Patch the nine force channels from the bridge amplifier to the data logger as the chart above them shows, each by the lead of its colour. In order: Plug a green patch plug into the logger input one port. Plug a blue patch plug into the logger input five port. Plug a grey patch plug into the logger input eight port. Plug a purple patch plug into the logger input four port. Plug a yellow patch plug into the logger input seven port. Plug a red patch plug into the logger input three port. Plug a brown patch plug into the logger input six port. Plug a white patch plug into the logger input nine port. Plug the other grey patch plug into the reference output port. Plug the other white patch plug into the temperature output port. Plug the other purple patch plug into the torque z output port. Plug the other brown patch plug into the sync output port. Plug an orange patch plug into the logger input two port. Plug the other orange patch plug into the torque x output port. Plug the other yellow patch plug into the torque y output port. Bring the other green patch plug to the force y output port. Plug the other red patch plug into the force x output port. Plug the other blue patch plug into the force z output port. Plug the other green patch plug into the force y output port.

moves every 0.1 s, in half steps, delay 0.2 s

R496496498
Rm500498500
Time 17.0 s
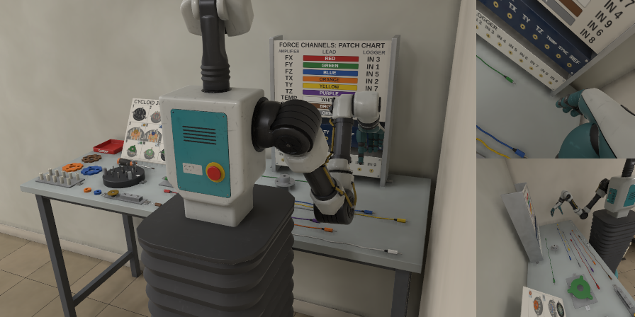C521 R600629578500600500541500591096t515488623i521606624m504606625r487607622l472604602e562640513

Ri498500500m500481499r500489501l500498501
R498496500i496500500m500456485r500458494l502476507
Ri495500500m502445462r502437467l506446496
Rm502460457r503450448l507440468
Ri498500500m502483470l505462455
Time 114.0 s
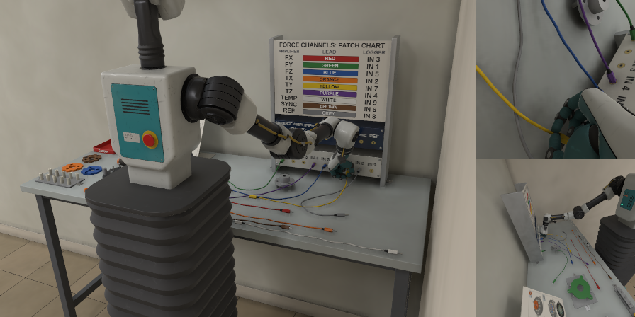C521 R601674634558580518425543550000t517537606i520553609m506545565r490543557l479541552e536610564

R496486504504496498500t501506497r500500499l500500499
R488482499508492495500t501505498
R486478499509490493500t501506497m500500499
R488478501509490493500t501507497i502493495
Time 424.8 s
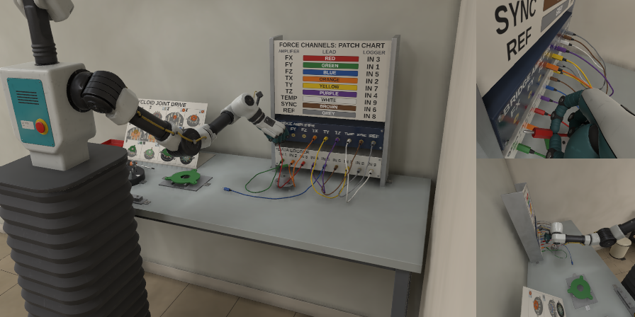C521 R537645658518592536589500455000t516537606i523551608m507545563r490543556l478542551e450618595

Rt502504498i497497498m500500501r500500501
Rl500500501
Rm500500502l500499501
Rt501504498i500496498r500499501l500499502
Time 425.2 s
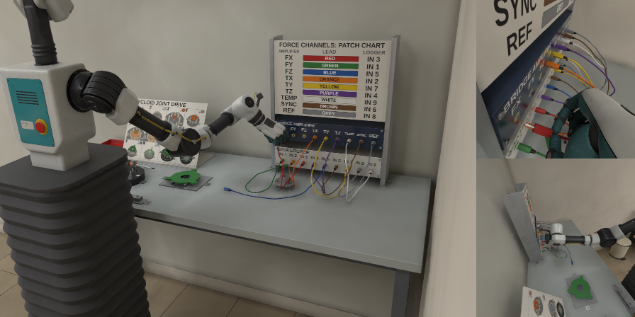C521 R537645658518591536589500455000t517536607i520552608m507545563r490543556l478542551e450618595

Rm500499502r500499502
Ri501497498m500499502
Rr500500502l501500501
Rm499500502
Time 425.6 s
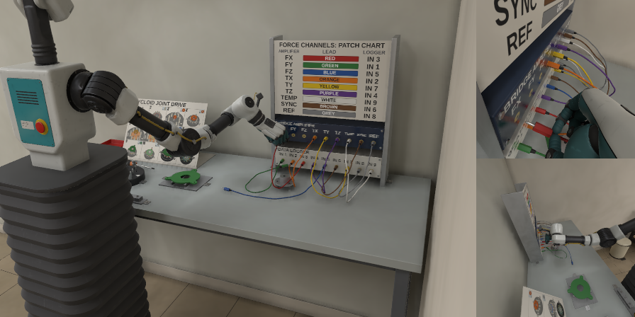C521 R537645658518591536589500455000t517536607i519552608m507544566r490542559l478541553e450618595

Rl501499501
hold
hold
R499492506500506500500
R501490512500510498500
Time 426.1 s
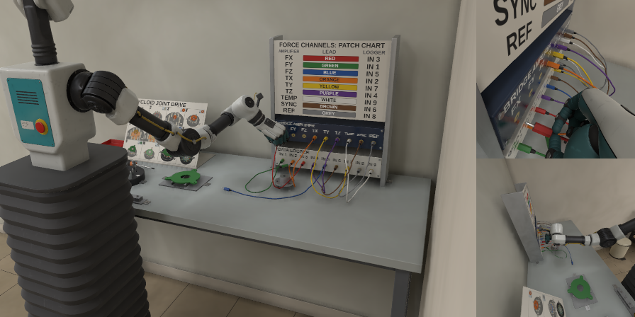C521 R537645658518591536589500455000t517536607i520552608m506544568r490542560l479540554e450618595

R501490514
R501494510
R501494506500502500500
R498494504500500500500
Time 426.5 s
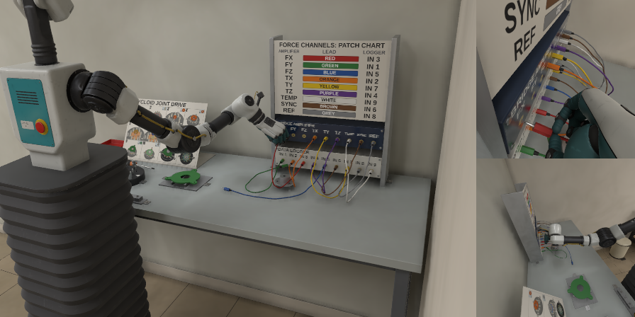C521 R538645660520591535587500451000t517536607i520552608m506544568r490542560l479540554e450615599

R498490502502496500500
R498488500506492497500
R498484498508490495500
R498484500508490495500
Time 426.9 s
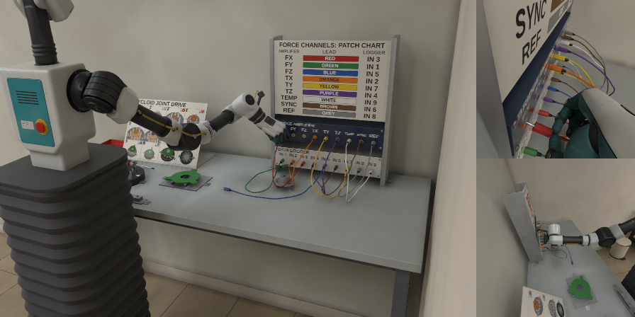C521 R538644661520591536587500451000t517536607i520552608m506544568r490542560l479540554e450614600

R496484500508490495500
R496484502508490495500
R496490502506494497500
R500494504i500495497
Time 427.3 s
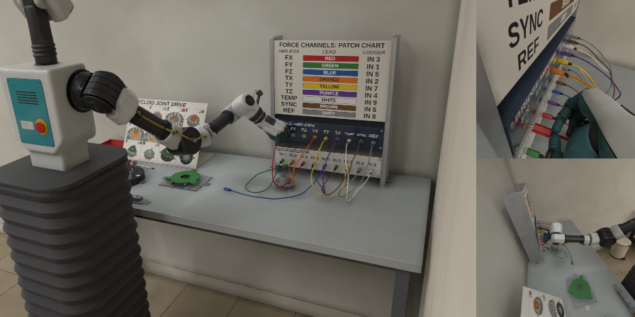C521 R538642661520589541590500457000t517536607i520553608m506544568r490542560l479540554e450617596

Rm500500499r500500499l500501499
R499496506t501505498i501494497m500500498
Rr500500498l500501498
Rm500501498r500501498
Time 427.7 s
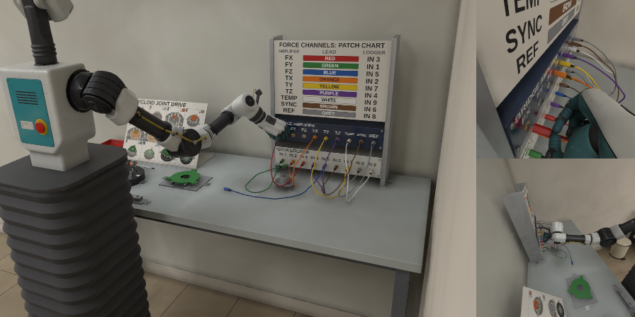C521 R539641662520588544591500459000t517537606i519553608m506544567r490542560l479540554e450618594

R498496504m500501498
Rr500501499
hold
Rt501507497i501492496
R497496508t501509496i502491495m500500499r500500499l500501499
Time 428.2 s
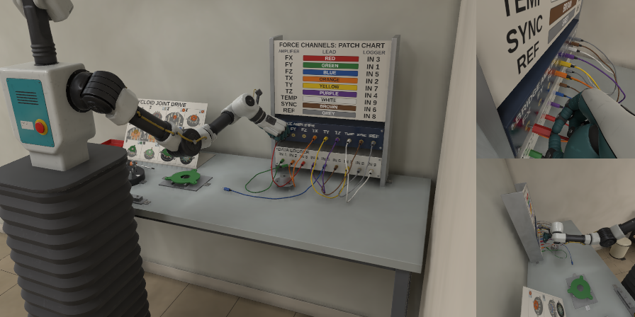C521 R539641662520588544591500459000t517537607i519553608m506545564r490543558l478541552e450618595

R497496512t501509495
R498494518
R498494524
R501494528
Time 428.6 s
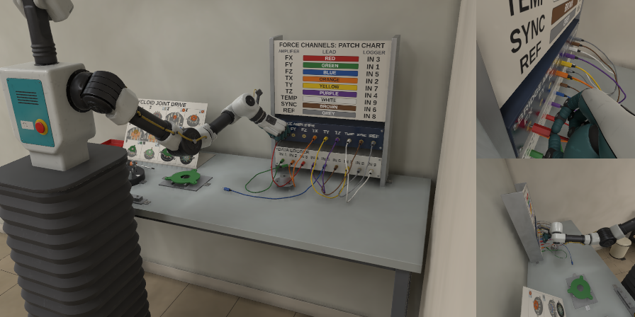C521 R539642662520588544591500459000t518536607i521553609m506545563r490543557l478542551e450617596

R501494530
hold
R500496522
hold
